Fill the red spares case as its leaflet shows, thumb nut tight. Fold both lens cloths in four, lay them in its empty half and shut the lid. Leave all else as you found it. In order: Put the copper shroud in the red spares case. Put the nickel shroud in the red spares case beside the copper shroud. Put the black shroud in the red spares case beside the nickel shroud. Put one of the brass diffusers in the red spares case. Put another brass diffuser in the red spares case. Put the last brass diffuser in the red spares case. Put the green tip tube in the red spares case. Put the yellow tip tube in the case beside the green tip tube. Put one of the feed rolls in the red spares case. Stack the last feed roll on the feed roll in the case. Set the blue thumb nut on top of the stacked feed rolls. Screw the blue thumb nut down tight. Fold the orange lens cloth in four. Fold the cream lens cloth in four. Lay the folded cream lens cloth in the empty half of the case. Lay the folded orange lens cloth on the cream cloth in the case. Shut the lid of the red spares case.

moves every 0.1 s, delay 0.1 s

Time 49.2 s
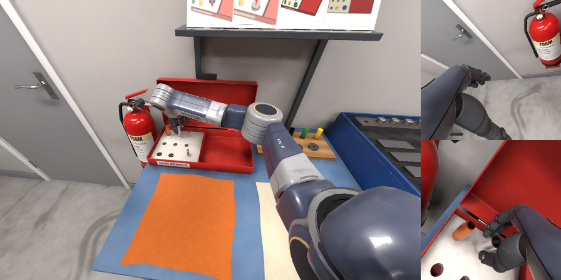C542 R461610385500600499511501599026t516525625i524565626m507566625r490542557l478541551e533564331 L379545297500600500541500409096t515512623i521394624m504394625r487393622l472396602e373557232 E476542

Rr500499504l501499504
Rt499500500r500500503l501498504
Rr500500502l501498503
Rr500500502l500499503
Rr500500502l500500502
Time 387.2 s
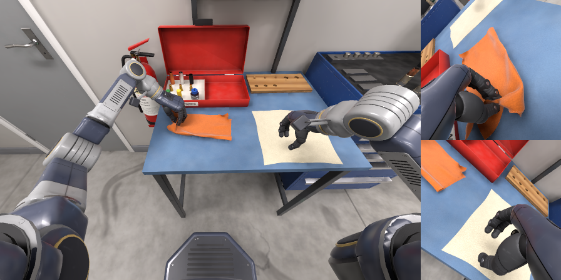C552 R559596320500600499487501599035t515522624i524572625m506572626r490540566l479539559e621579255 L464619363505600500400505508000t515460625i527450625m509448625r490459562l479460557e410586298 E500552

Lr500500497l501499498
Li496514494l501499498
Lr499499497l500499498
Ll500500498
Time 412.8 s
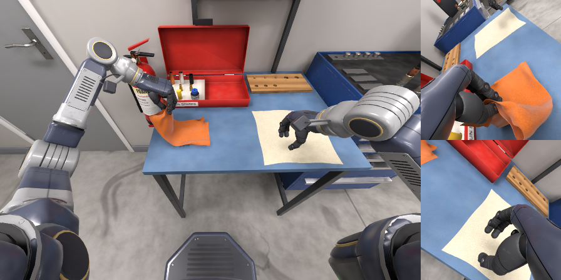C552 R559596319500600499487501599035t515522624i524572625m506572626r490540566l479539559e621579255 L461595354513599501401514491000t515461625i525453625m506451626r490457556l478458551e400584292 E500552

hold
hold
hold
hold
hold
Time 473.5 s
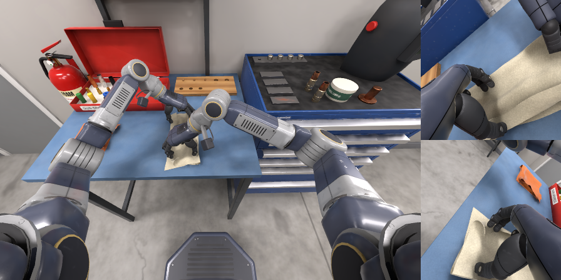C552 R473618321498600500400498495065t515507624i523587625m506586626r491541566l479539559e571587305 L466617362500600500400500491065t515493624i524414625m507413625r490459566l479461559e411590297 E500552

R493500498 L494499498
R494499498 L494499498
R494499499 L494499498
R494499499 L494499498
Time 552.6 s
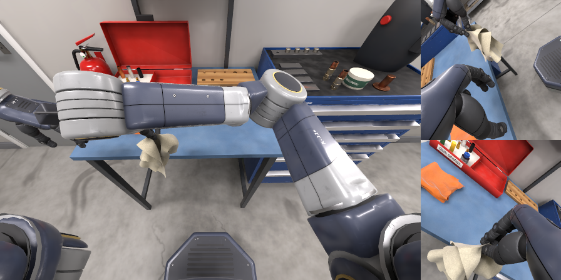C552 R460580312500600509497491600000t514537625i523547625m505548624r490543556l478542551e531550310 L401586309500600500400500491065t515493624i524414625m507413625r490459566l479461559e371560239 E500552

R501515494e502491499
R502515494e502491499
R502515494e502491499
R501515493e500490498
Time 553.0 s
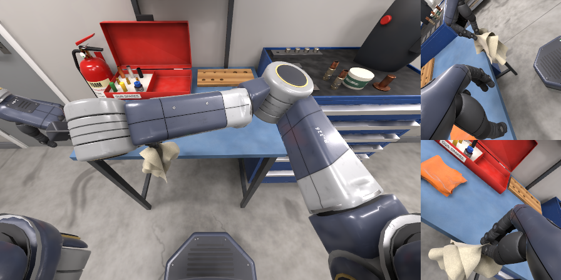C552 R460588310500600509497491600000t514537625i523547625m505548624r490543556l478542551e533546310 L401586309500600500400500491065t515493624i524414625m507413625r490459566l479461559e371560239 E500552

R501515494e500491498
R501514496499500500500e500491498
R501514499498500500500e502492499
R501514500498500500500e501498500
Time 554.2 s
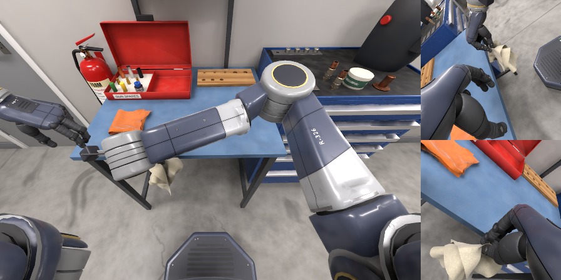C552 R460608309500600501497499600000t514537625i523547625m505548624r490543556l478542551e534549310 L401586309500600500400500491065t515493624i524414625m507413625r490459566l479461559e371560239 E500552

hold
R501499499
hold
hold
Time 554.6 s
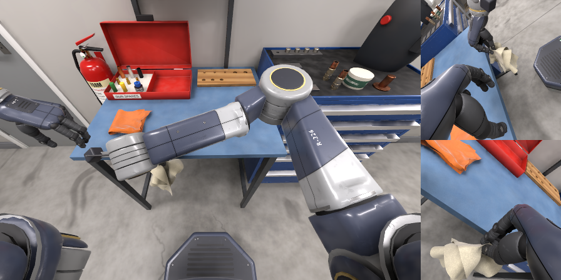C552 R460609309500600500497500600000t514537625i523547625m505548624r490543556l478542551e534549311 L401586309500600500400500491065t515493624i524414625m507413625r490459566l479461559e371560239 E500552

hold
hold
R501500503500505500500
R501501506500511500500
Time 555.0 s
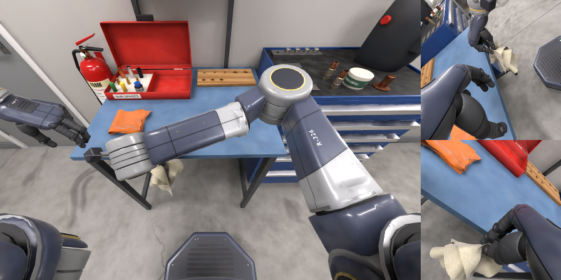C552 R460609309500600500497500600000t514537625i523547625m505548624r490543556l478542551e534549311 L401586309500600500400500491065t515493624i524414625m507413625r490459566l479461559e371560239 E500552

R501501507500513500500e489501497
R501501508500513500500e490500497
R501500508500514500500
R501501507500514500500
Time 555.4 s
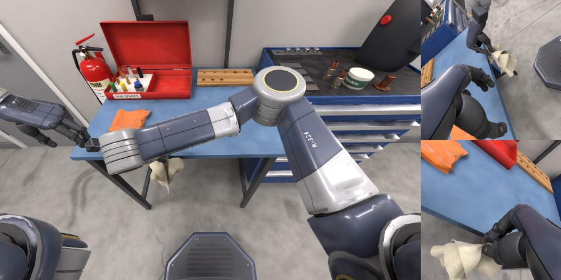C552 R460610313500600500515500599000t514537625i523547625m505548624r490543556l478542551e530549310 L401585309500600500400500491065t515493624i524414625m507413625r490459566l479461559e371560239 E500552

R501501507500513500500
R501501508500512500500
R501500508501508500500
R501500507
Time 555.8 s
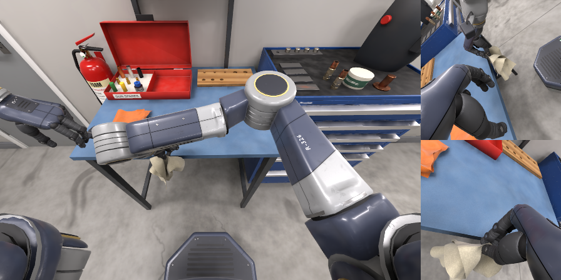C552 R460610316500600500535500594000t514537625i523547625m505548624r490543556l478542551e527551309 L401585309500600500400500491065t515493624i524414625m507413625r490459566l479461559e371560239 E500552

R501501507
R501501508
R500501508
R500501508e501497500
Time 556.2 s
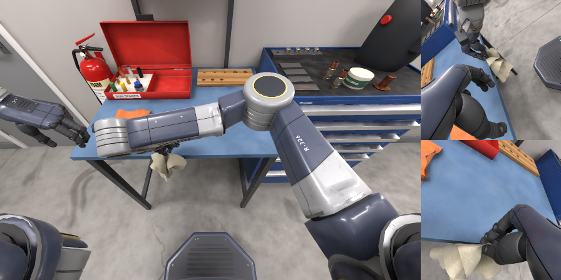C552 R460611320500600501537499593000t514537625i523547625m505548624r490543556l478542551e527552309 L401585309500600500400500491065t515493624i524414625m507413625r490459566l479461559e371560239 E500552

R501501508
R501500507
R501500507
R501500508
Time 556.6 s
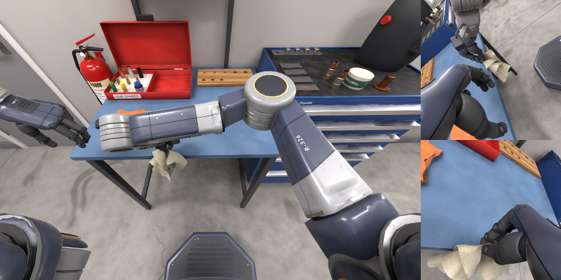C552 R460612324500600501537499593000t514537625i523547625m505548624r490543556l478542551e527552309 L401586309500600500400500491065t515493624i524414625m507413625r490459566l479461559e371560239 E500552

R501501508
R500501508
R500501508500499501500
R501501508500498501500
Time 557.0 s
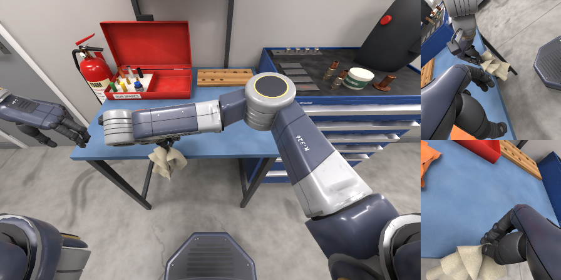C552 R460612328500600501537499593000t514537625i523547625m505548624r490543556l478542551e527552309 L401586308500600500400500491065t515493624i524414625m507413625r490459566l479461559e371560239 E500552

R501501508500497500500
R500500508500497500500
R500500508500497500500
R500501508
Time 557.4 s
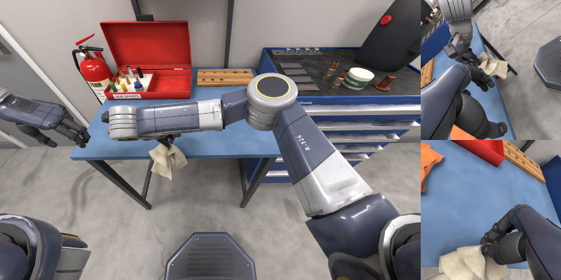C552 R460613331500600500533500594000t514537625i523547625m505548624r490543556l478542551e529553310 L401586308500600500400500491065t515493624i524414625m507413625r490459566l479461559e371560239 E500552

R501501508501498500500
R501501508501497500500
R501501508500497501500
R501501508500497500500e500497500
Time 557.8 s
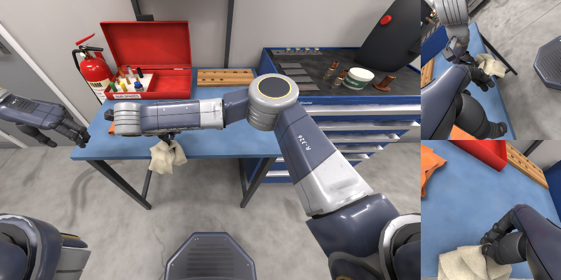C552 R459614336500600501529499596000t514537625i523547625m505548624r490543556l478542551e530553310 L401586308500600500400500491065t515493624i524414625m507413625r490459566l479461559e371560239 E500552

R500500508500497500500e501498500
R500500507e501500500
R500501508500498501500
R500500508500497500500
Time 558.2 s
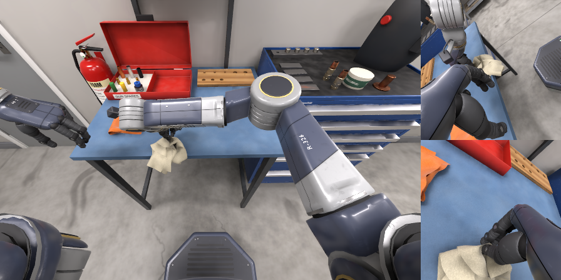C552 R459614339500600500526500597000t514537625i523547625m505548624r490543556l478542551e531553310 L401585308500600500400500491065t515493624i524414625m507413625r490459566l479461559e371560239 E500552

R501500504
hold
hold
R501499499
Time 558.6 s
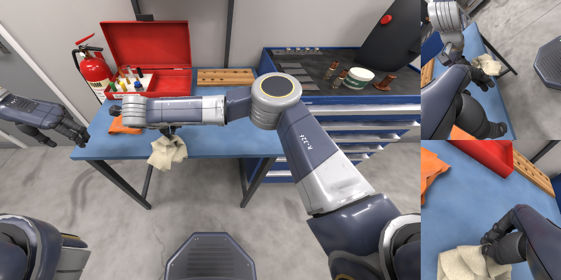C552 R459614341500600500523500597000t514537625i523547625m505548624r490543556l478542551e531553310 L401585308500600500400500491065t515493624i524414625m507413625r490459566l479461559e371560239 E500552

hold
R501498499
R502493498500499500500
R502486497500498500500
R503483497500497500500
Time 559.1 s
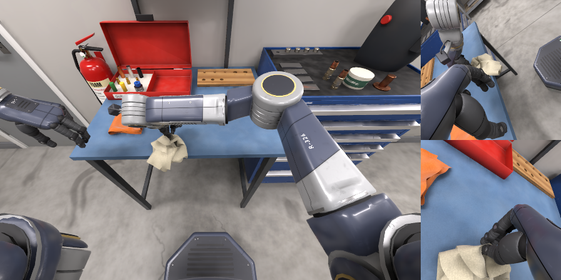C552 R459612341500600500522500597000t514537625i523547625m505548624r490543556l478542551e532552310 L401585308500600500400500491065t515493624i524414625m507413625r490459566l479461559e371560239 E500552

R503483496500497500500
R503483496501497501500
R503484496500497500500
R503484497500497500500e503489499
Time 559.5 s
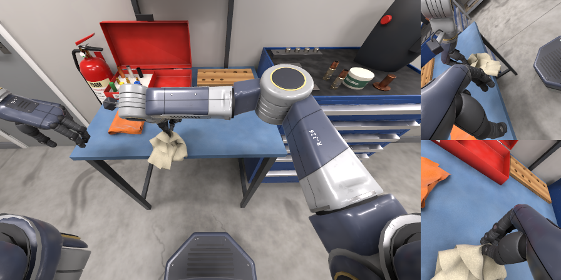C552 R460604340500600500517500599000t514537625i523547625m505548624r490543556l478542551e535548311 L401585308500600500400500491065t515493624i524414625m507413625r490459566l479461559e371560239 E500552

R503483497500497500500
R505481496501495500500
R507480496501494500500
R507480497501493500500
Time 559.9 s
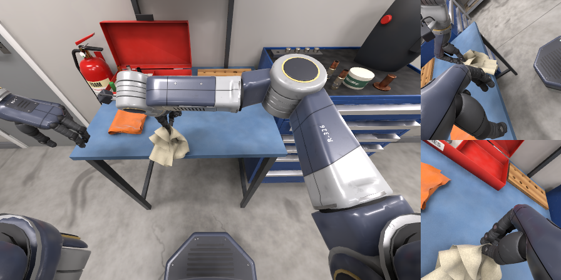C552 R462597339500600501511499599000t514537625i523547625m505548624r490543556l478542551e537544310 L401585308500600500400500491065t515493624i524414625m507413625r490459566l479461559e371560239 E500552

R507479497501493500500
R507479497501493500500
R507480496502493500500e513489499
R507480496502493501500e513488498
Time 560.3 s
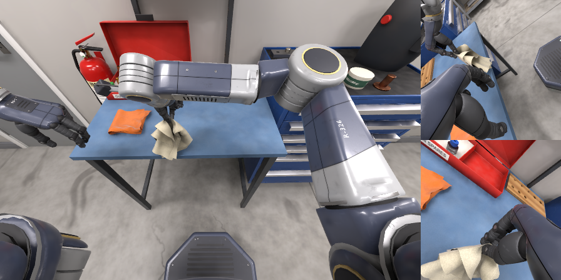C552 R464589338500600503501497600000t514537625i523547625m505548624r490543556l478542551e543540310 L401585308500600500400500491065t515493624i524414625m507413625r490459566l479461559e371560239 E500552

R507479497501493501500e513489498
R507480497501492500500
R507479497502492500500
R507480496501493500500
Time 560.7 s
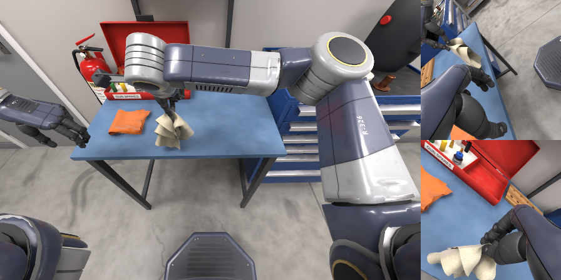C552 R467581337499600505490495599000t514537625i523547625m505548624r490543556l478542551e549536310 L401586308500600500400500491065t515493624i524414625m507413625r490459566l479461559e371560239 E500552

R507479496501493500500e510498499
R507479496501493500500e510504501
R507480497502493500500e510503501
R508480497502493500500
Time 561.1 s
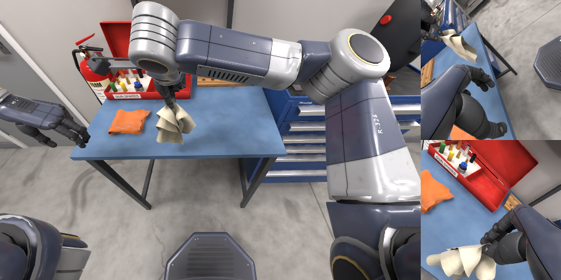C552 R469571336498600507479493598000t514537625i523547625m505547624r490543556l478542551e554535309 L401586308500600500400500491065t515493624i524414625m507413625r490459566l479461559e371560239 E500552

R507481497501493500500
R504488497
hold
R501499499
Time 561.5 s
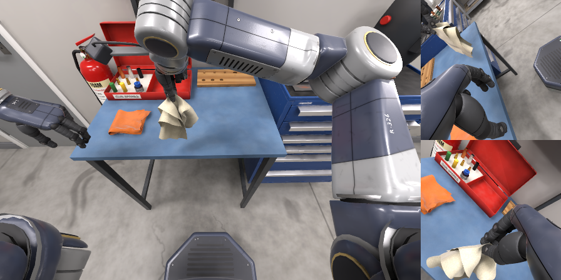C552 R471566335498600508472491596000t514537625i523547625m505547624r490543556l478542551e557534309 L401586308500600500400500491065t515493624i524414625m507413625r490459566l479461559e371560239 E500552

hold
hold
hold
hold
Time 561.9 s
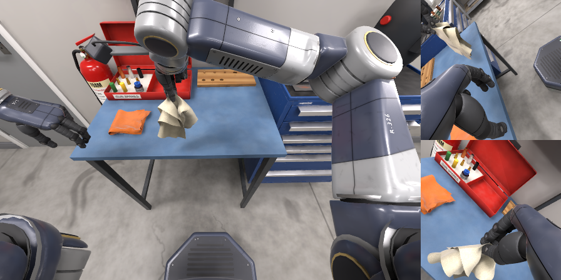C552 R471566335498600508472492596000t514537625i523547625m505547624r490543556l478542551e558534309 L401586308500600500400500491065t515493624i524414625m507413625r490459566l479461559e371560238 E500552

R502499499
hold
hold
hold
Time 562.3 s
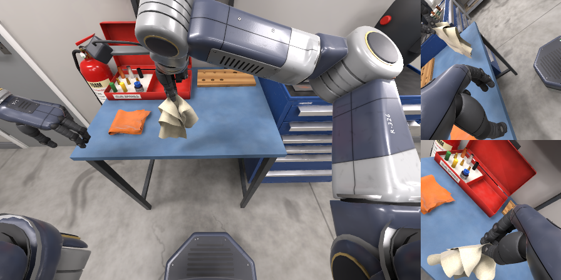C552 R471565335498600508472492596000t514537625i523547625m505547624r490543556l478542551e558534309 L401586308500600500400500491065t515493624i524414625m507413625r490459566l479461559e371560238 E500552

hold
hold
hold
hold
L504500500497496496500t500494500i500505500m500506500
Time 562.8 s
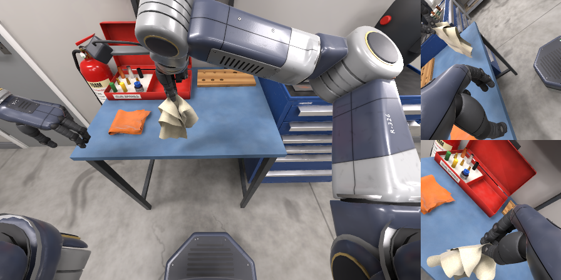C552 R471565335498600508472492596000t514537625i523547625m505547624r490543556l478542551e558534309 L401586308500600500400500491065t515493624i524414625m507413625r490459566l479461559e371560238 E500552

L507501502495491492500t500488500i500512500m500512500
L507502503494490490500t500498500i500503500m500505500
L507502502494490490500t501492500i500503500m500503500r500500499
L508502502494489490500t500499500i500504500m500503500r500501500
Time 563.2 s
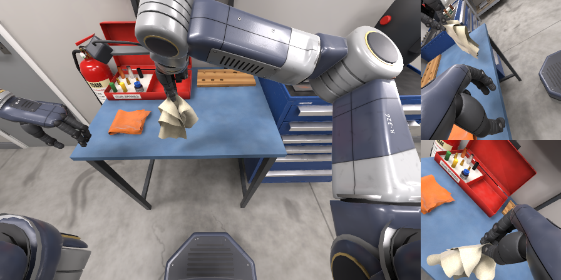C552 R471565335498600508472492596000t514537625i523547625m505547624r490543556l478542551e558534309 L403586309511599494402509481049t515486624i524422626m507422625r490459566l479461559e371563239 E500552

L508502501494489490500t500496500i500505500m500505500
L508502501494490490500t500498500i500502500m500501500e501509495
L508502502494490490500t501486498i500506499m499506499r500499498l500499499e501509495
R501500499 L507502502494490490500t500498500i500501500m500501500r500499500l500500501e501510496
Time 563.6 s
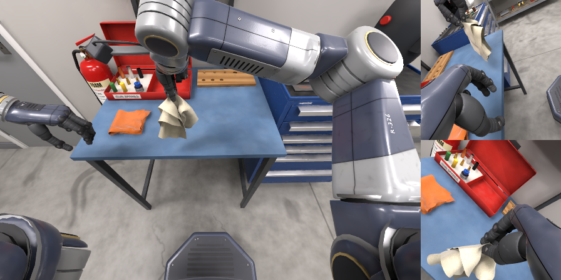C552 R471566335498600508472492596000t514537625i523547625m505547624r490543556l478542551e558534309 L407588310529595487410522462042t515482624i524425626m507424625r490460566l479461559e372568237 E500552

L507503502494490490500t500495499i500504499m500504499r500500499l500499500e501510496
L508502502494489490500t499505501i500498501m500498501r500500501l500500501
L508502501494489490500i500498500
L508503501494490490500
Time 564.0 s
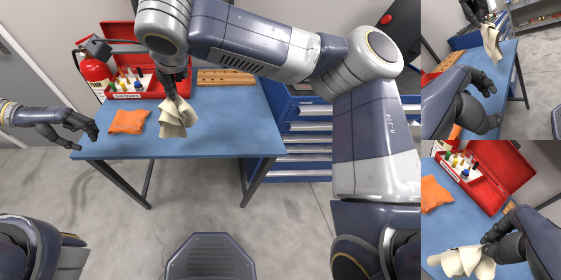C552 R471565335498600508472492596000t514537625i523547625m505547624r490543556l478542551e558534308 L410588311543589485420530448034t515477624i524428625m506428625r490460565l479461559e372571235 E500552

L508503501494490490500
L508503501494490490500
L508503501494490490500
L508503501494489490500e508523492
